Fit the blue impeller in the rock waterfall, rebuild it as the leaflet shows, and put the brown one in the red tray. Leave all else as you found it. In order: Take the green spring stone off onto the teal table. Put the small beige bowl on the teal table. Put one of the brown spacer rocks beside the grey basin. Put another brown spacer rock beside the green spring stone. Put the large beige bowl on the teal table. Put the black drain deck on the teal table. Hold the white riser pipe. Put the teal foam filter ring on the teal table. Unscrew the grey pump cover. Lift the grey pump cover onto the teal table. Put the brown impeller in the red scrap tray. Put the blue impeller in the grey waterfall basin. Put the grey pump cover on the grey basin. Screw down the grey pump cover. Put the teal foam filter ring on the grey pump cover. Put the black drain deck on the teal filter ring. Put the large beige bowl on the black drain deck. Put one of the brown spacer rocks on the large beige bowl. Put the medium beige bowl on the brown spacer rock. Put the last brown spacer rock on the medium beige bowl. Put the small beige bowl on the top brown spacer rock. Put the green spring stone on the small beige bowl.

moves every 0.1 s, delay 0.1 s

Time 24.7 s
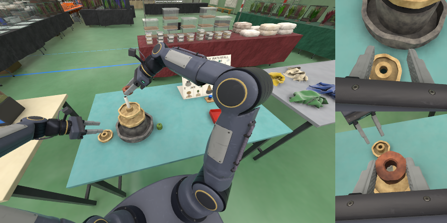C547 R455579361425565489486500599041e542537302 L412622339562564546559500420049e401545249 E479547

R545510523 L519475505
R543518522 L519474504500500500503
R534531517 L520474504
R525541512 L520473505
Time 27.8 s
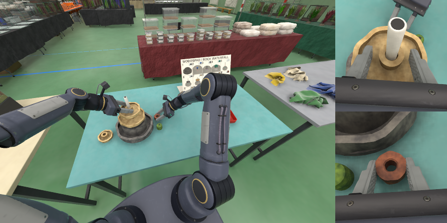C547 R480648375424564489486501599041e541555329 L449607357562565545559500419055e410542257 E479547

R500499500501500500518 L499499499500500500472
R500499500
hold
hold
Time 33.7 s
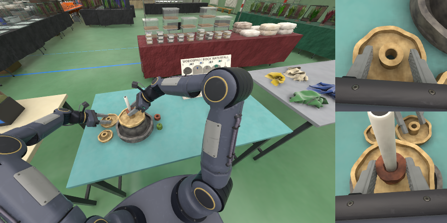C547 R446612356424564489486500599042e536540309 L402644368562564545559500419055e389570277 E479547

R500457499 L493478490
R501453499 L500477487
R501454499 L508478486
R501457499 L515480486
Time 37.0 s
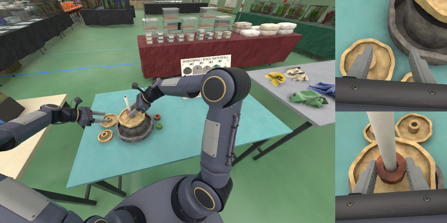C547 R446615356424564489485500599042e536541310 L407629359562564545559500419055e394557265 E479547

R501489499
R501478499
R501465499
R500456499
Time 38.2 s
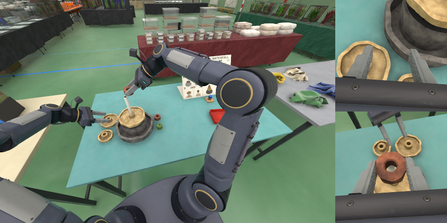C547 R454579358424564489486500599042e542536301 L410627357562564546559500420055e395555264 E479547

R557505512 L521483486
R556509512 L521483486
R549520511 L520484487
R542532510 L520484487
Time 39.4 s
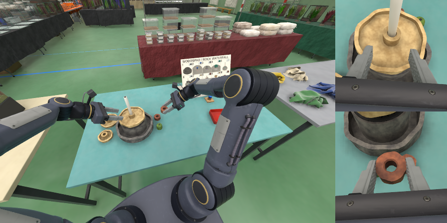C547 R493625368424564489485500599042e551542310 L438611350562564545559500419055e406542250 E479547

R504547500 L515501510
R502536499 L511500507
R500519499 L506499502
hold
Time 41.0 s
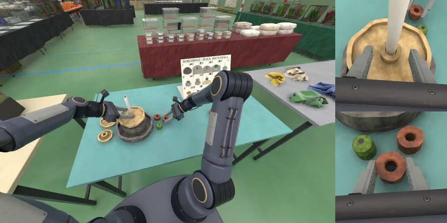C547 R495647368424564489485500599042e548550323 L447618356562564545559500419055e407545260 E479547

L507511504
R500501499
hold
R500499499500500500518 L499499499500500500473
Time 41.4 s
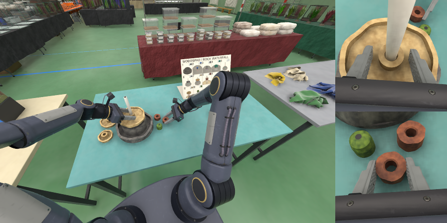C547 R495648368424564489485500599042e547551324 L449621358562564545559500419055e406546262 E479547

hold
hold
hold
hold
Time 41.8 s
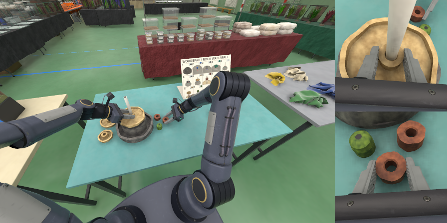C547 R495648368424564489485500599054e547551324 L449621358562564545559500419036e406546262 E479547

hold
R501499499 L500497499
R504495499 L500486499
R507489500 L500471499
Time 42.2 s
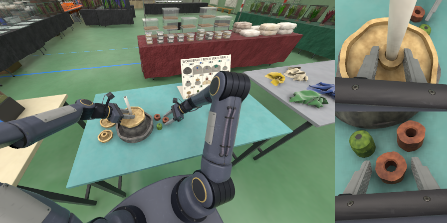C547 R495647368424564489485500599060e548550324 L449619358562564545559500419036e407545261 E479547

R509484500 L500456499
R510481500 L501446499
R505479499 L500442499
R498478497 L500443499
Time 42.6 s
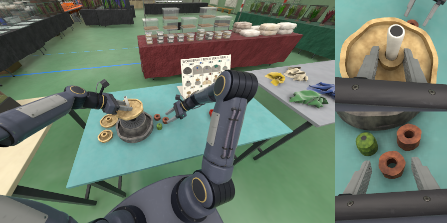C547 R498640369424564489486500599060e550547319 L449599358562565545559500419036e411541255 E479547

R490480495 L500447499
R484483494500500500497 L500453497
R480485493 L494464488
R480485493 L488476477501502500500
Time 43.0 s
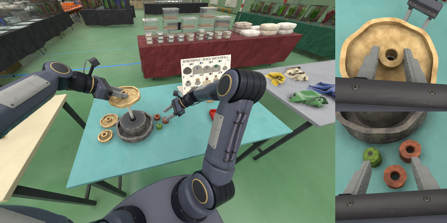C547 R492633367424564489486500599060e549544314 L448580356562565545559500419036e414539251 E479547

R481486493 L481489465501503499500
R481486494 L478498457500504499500
R480486494 L475502453500505500500
R480485494501500501497 L476503453500505500500
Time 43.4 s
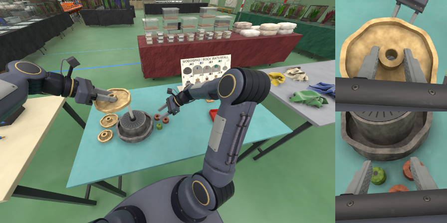C547 R486628365424565489486500599057e548542312 L441577342564564543556500417036e413537241 E479547

R480485493 L476510453500505500500
R480486493500500500500 L478519456499505500500
R481488494 L483530465499505500500
R480488494 L486541472500506500500
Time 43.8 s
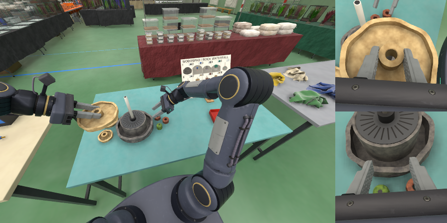C547 R476622362424564489485500599054e546540309 L430585322567564538549500413036e416536227 E479547

R479488494 L491547480500505500500
R478490494 L494549485500504500500
R477492494 L495551487500505501500
R477494494 L495551488500505501500
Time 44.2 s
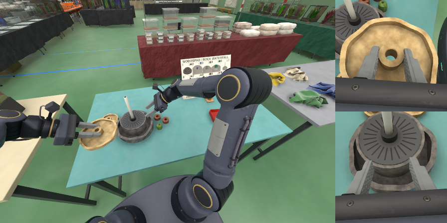C547 R468618360424564489485500599054e545540308 L428603316569564534544500410036e415536228 E479547

R477497495 L495551488499504500500
R478499496 L495551488499504500500
R480500496 L496549490500503500500
R483500497 L498548493500502500500
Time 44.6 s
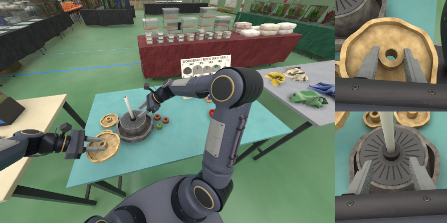C547 R458617358424564489485500599054e541540308 L425625311571564529538500407036e409539237 E479547

R487501497 L499542496
R491500498 L500531498
R496499498 L500517498500500501500
R499499499
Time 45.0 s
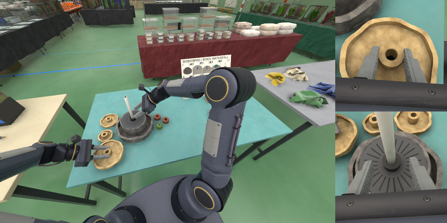C547 R453618357424564489485500599054e538540309 L425641310572564528536500407036e402544246 E479547

hold
L501498500
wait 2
R501500499
L501498500
hold
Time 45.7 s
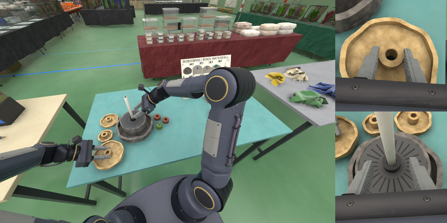C547 R453618357424564489485500599054e538540310 L425642310571564528536500407036e402544247 E479547

hold
L501499499
R501499499
R498504498 L501502499
R491514498 L501506499
R486521497 L501509499
R486521497 L500509499
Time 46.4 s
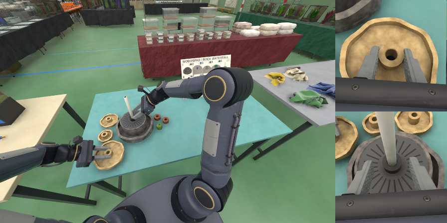C547 R450622357424564489485500599054e535542312 L425644310571564528536500407036e401545248 E479547

R490516497 L500507499
hold
hold
R501499500 L501499499
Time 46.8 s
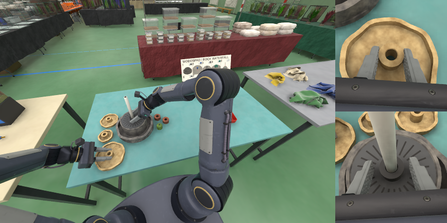C547 R446627356424564489485500599054e533543314 L425646310571564528536500407036e400546249 E479547

R501500500500500500471 L501500499500500500519
hold
R501499499
hold
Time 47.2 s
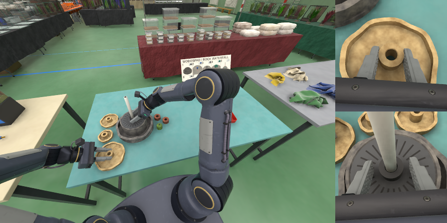C547 R447627356424564489486500599043e533544315 L425646310571564528536500407047e399546249 E479547

hold
L501499500
R501493499 L499495499
R501482499 L495490497
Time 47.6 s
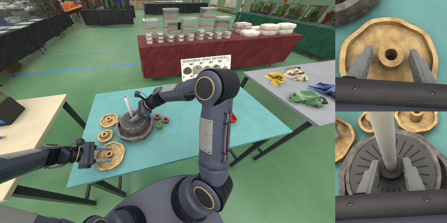C547 R447627356424564489485500599034e533543314 L425646310571564528536500407055e400546249 E479547

R500468499 L490483496
R500456500 L488478496
R500450499 L491475500500499500497
R501450499 L497474507500498500497
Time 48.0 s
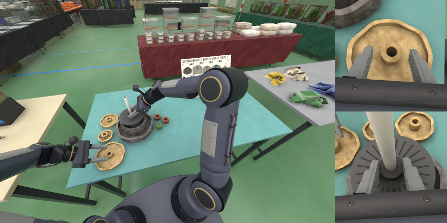C547 R446615356424564489485500599034e535540309 L421640309571564528537500407055e402544245 E479547

R501448500 L501474514501497500500
R501448500 L505476517501496500500
R500451499 L507477519500496500500
R500455499 L507477519500496500500
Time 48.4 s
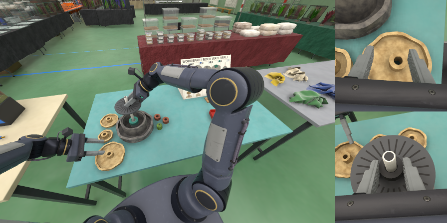C547 R447592356424565489486500599034e538537302 L421629315570564532541500409052e406540242 E479547

R507464495500499501500 L507478519500496500496
R519473487500497501500 L508477518500496500500
R532484479500494500500 L508477518501496500500
R543494472500491500500 L507477519501496500500
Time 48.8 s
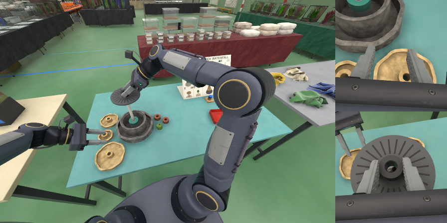C547 R450579354424564488484500599034e542536299 L424621322568565535545500411048e408539241 E479547

R548502469500490500500 L507477519500496500497
R549506468500490500500 L507478518500496500500
R546515469500489500500 L507478518500496500500
R541528472500488500500 L507477519501496500500
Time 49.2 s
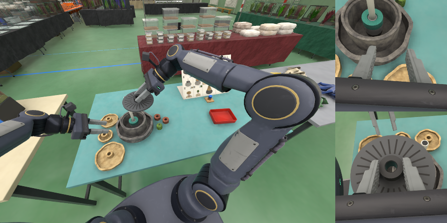C547 R468579342426564478471500596034e555534290 L426611330566565539551500414045e410539241 E479547

R532541478500488499500 L508478520501495500497
R523549484500489499500 L509479519500495500500
R516554488500489499500 L510480519500496500500
R513556490500490500500 L512482520500496500500
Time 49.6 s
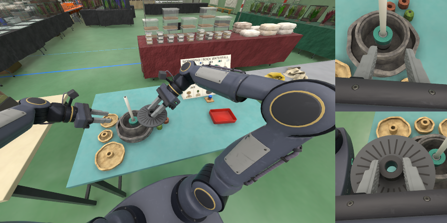C547 R483597333432564465455500589034e559535289 L430601340563565543557500418042e411538243 E479547

R512556490500490500500 L516486520
R512555490500491500500e478504526 L520491519
R511555492500492499500 L521496517
R508555493500493499500 L520499515
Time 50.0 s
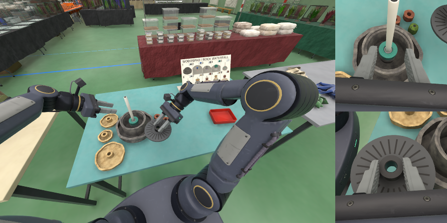C547 R487618329436564457444500583034e553536296 L436596347562565545559500419042e412538246 E479547

R506550495500495500500 L517501512
R503541497 L514500509
R501528499 L509500505
R501512500 L504499501
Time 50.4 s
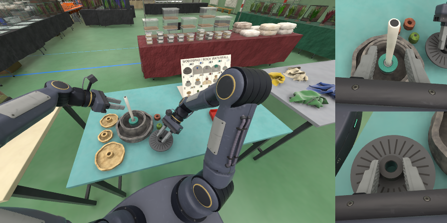C547 R489639327440564452438500578034e544541310 L443597353562565545559500419042e413539251 E479547

R500502499
hold
hold
hold
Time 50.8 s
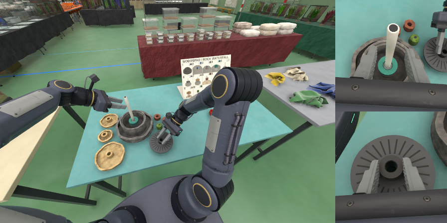C547 R489642327440564452438500578034e543542312 L444597354562565545559500419042e413539251 E479547

hold
L499500499
R500499500
hold
R500499499
hold
L501501499
R500502499 L506507502
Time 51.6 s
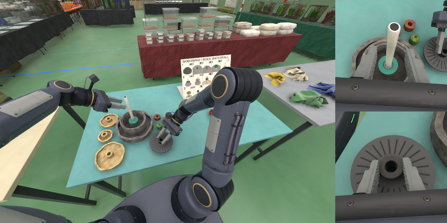C547 R489642327440564452438500578034e543542312 L444597354562565545559500419042e413539251 E479547

R500505499 L511514506
R501507500 L513519508
R501507500 L513519508e496506513
R500507499 L512518508501499499500
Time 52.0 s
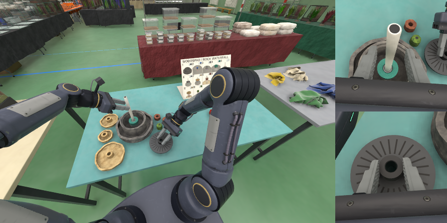C547 R489644328440564452438500578034e543543313 L447602356562565545559500419042e413540255 E479547

R500506499 L510515507
L506509503500500500500
hold
L501499499
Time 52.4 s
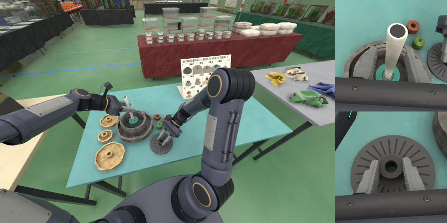C547 R489646328440564452438500578034e542544315 L451608359562564545559500419042e412542259 E479547

R500500499500500500518 L500499499500500500460
hold
hold
hold
L501499499
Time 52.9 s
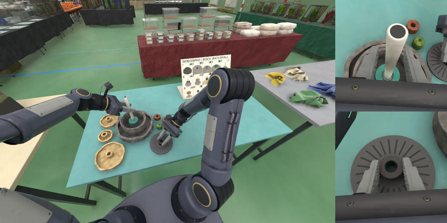C547 R489647328440564452438500578035e542544315 L451609359562564545559500419031e412542260 E479547

hold
hold
hold
hold
R506488504 L500494499
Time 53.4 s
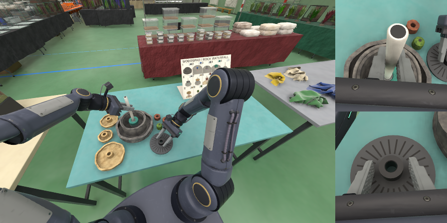C547 R489647328440564452438500578052e542544315 L452608359562564545559500419015e412542260 E479547

R511475509501501499505 L500488499
R503468513503504494500 L500485499
R490466515504508489511 L499483498
R476469515505510485500 L494479495
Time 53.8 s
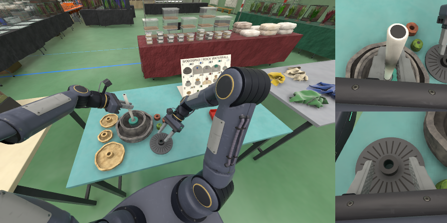C547 R490635333443570458443502582063e545539306 L451603359562564545559500419015e413541258 E479547

R469472514506512483507 L486475490
R466476513507513482500 L474483482
R464478514507514482504 L464493475
R463483517507514482500 L460499473
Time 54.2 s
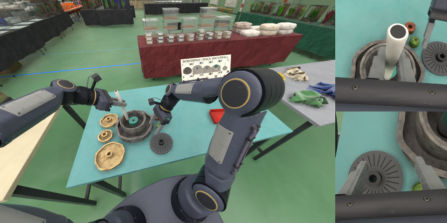C547 R476624339457587475460507591074e540535298 L441596352562564545559500420015e412539250 E479547

R463490519507514481500 L459500473
R463497521507515481500 L459500472
R464502522507514482500 L461500472
R465506523507513482500 L462499473
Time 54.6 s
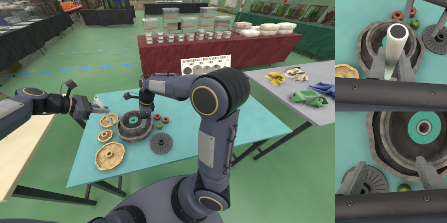C547 R462622347476596489479506597074e526536298 L426597342562564546559500419015e411539244 E479547

R467509522506512483500 L463499474
R473508517505510487500 L469499479
R482506512504508491500 L479500485
R491503507503504495500 L490499491
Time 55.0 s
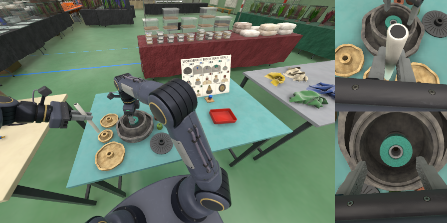C547 R450625355497600499495501600074e503544299 L412597333562564545559500419015e410538239 E479547

hold
R501499500
hold
hold
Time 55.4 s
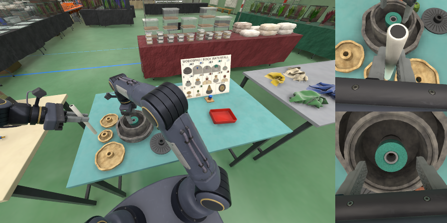C547 R448626357500600500498500600074e498547300 L410596331562564545559500419015e410538238 E479547

hold
R502499499 L502499500
R503499500
L502499500
hold
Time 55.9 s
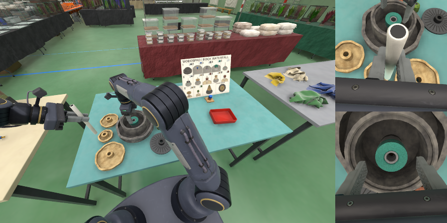C547 R448626357500600500497500600074e498547300 L410597331562564545559500419015e410538238 E479547

hold
R501510499
R501521499
R501525499
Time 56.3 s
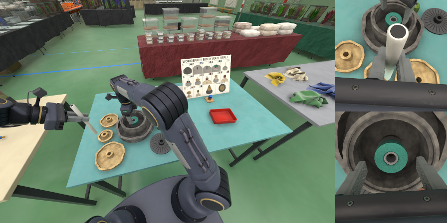C547 R448629357500600500497500600074e498547300 L410596332562564545559500419015e410538238 E479547

R501520499
R501512500
hold
hold
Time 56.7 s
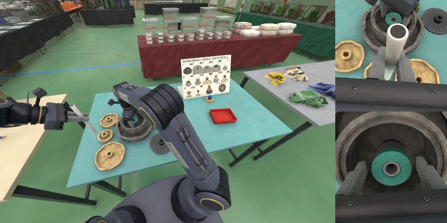C547 R448636357500600500497500600074e496549301 L410597332562564545559500419015e410538238 E479547

R501499499500501500473
hold
hold
hold
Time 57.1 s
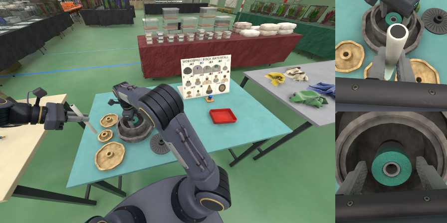C547 R448636357500600500498500600060e496549301 L410597332562564545559500419015e410538238 E479547

hold
hold
R501498500
R501493500500500501492
R501487500
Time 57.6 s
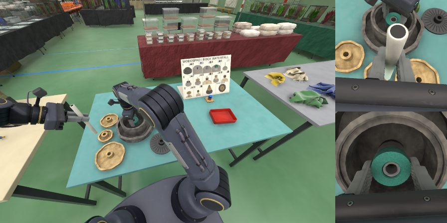C547 R448636357500600500498500600054e496549301 L410597332562564545559500419015e410538238 E479547

R502483499
R503482500
R507477509500503500500
R513475519500507500500
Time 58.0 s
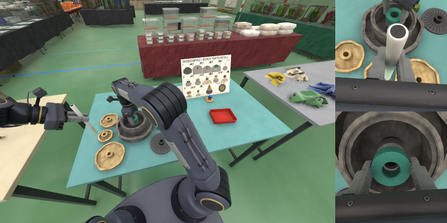C547 R448630357500600500498500600054e498548300 L410597332562564545559500419015e410538238 E479547

R521483533500509500500
R528493543500510500500
R531499548500510500500
R531501548500510500500
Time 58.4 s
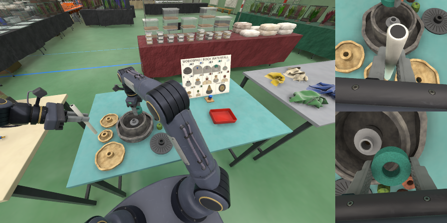C547 R458623372500600500512500599054e501551310 L410597332562564545559500419015e410538238 E479547

R529508545500510500500
R528518542500511500500
R521533532501511500500
R514544521501510500500
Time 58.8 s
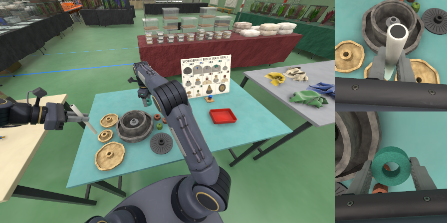C547 R468627389500600499525501597054e502557319 L410596331562564545559500419015e410538238 E479547

R508543512501508500500
R505534507500506500500
R502518502
R502506500
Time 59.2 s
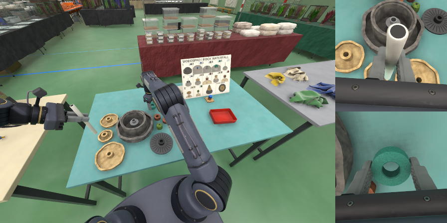C547 R472644396500600500537500593054e500564325 L410596331562564545559500419015e410538238 E479547

R501499499
hold
hold
hold
R500508499501501500500
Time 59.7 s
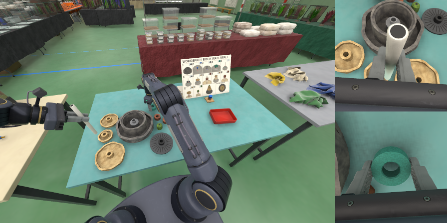C547 R472646396500600500537500593054e500565326 L410596331562564545559500419015e410538238 E479547

R500516500501501500519
R500513499
hold
hold
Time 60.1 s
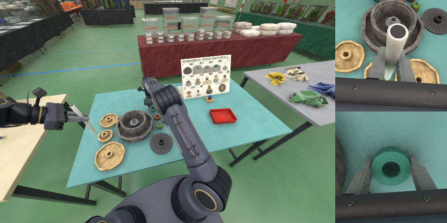C547 R472650396500600500538500592068e499566326 L410597331562564545559500419015e410538238 E479547

R501496500
R501483500
R501466500
R501454499
